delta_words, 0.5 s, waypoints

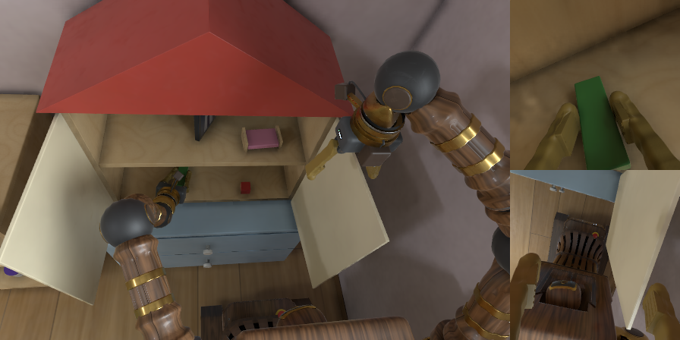R 217 458 285, 0 100 0, 100 0 9, 100. L -124 947 528, 17 43 89, 98 0 -19, 31. Camera 1500, 11 85 51, 99 -13 0

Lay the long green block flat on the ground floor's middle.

R right 0 L right 73 down 12 away 46 cw 16 close 30
